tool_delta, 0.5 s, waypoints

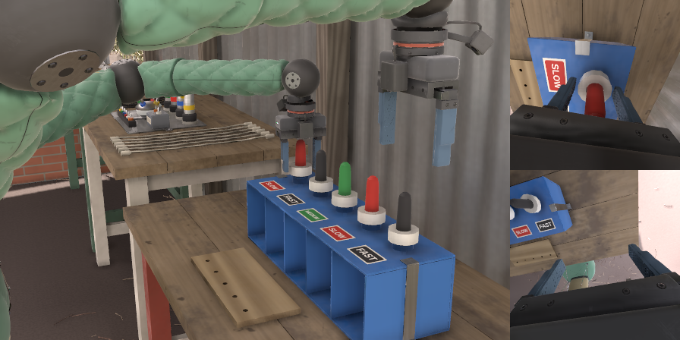R 205 212 794, 0 100 0, 37 0 -93, 110. L 100 420 1406, 0 100 0, 97 0 23, 63. Base. Camera 611, -1 29 96, 100 2 0

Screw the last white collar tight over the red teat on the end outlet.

R500500500 L501500500500500486479 B500500500
